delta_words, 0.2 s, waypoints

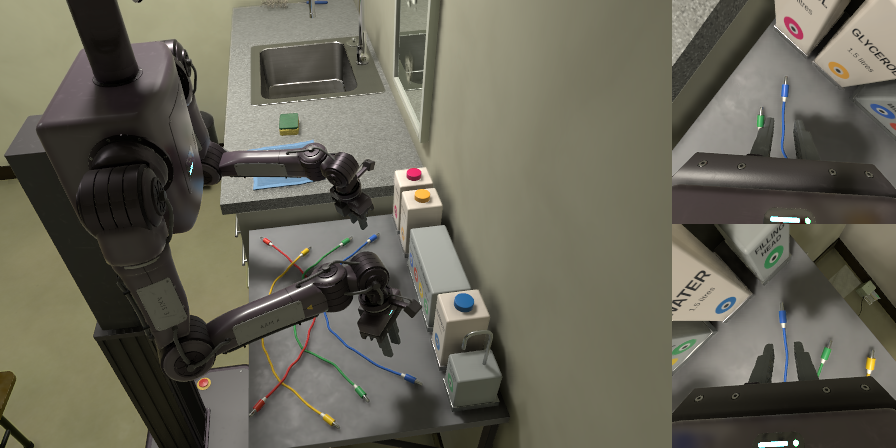R 75 953 664, 23 97 -12, -50 1 -86, 26. L 18 950 1060, 19 97 17, 67 0 -74, 26. Base. Camera 1057, -3 67 74, 100 5 0

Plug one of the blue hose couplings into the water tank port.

R right 4 down 22 near 3 L right 0 B500500500
